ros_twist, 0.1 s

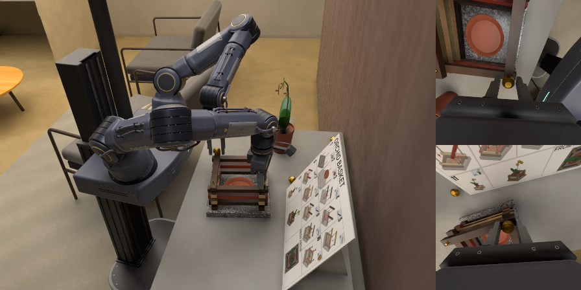R 493 -73 147, 1 0 -100, 1 -100 0, 34. L 298 42 146, 0 0 -100, -96 -29 0, 34. Base. Camera 686 -924 937, -30 75 -59, 94 33 -6

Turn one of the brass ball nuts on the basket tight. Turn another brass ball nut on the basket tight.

right_twist: {linear: {x: 0.008, y: 0.004, z: 0.003}, angular: {x: -0.04, y: 0.07, z: 2.08}}
right_gripper: {position: 0.034}
left_twist: {linear: {x: -0.011, y: 0.000, z: 0.000}, angular: {x: 0.01, y: -0.02, z: 2.06}}
left_gripper: {position: 0.034}
cmd_vel: {linear: {x: 0.000, y: 0.000}, angular: {z: 0.00}}
